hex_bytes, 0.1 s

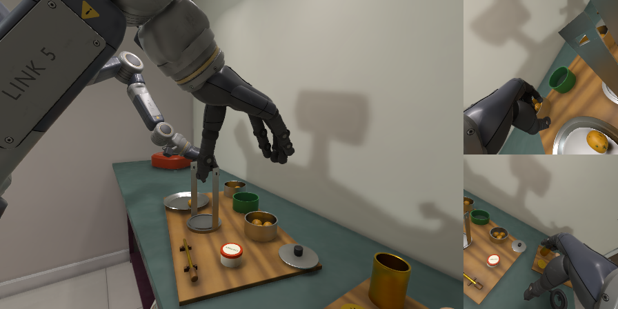R 13 69 323, 6 97 23, 86 -16 48, 96, tips 15 -12 123, 21 106 124, 4 106 125, -13 107 122, -28 104 102. L -76 243 817, 28 94 21, -96 29 -1, 21, tips 15 -21 125, 15 -72 126, 7 -43 74, -10 -40 66, -21 -39 60. Base. Camera 360, 0 18 98, 100 -2 0

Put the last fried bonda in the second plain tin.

80080080080080080000080080080080080080080080080080080080080080080086C8917FE78973C810C6F800800800800800800800800800800800800800800800800800800
